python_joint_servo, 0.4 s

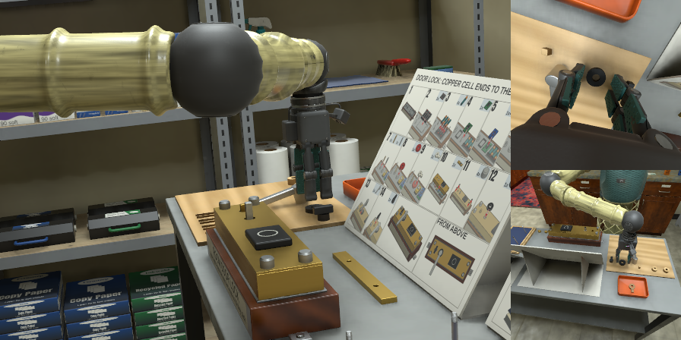R joints 87 18 87 87 -93 -86 66, 774 92 55, -1 0 -100, 7 -100 0, 48. Torso joints 653. Camera 509 -1206 381, 12 97 -21, 99 -14 -8
arm.servo_j([1.515, 0.310, 1.521, 1.525, -1.615, -1.502, 1.145])
arm.gripper.move(0.048)
torso.move(0.653)

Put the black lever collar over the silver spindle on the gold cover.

arm.servo_j([1.483, 0.307, 1.507, 1.514, -1.644, -1.476, 1.140])
torso.move(0.658)
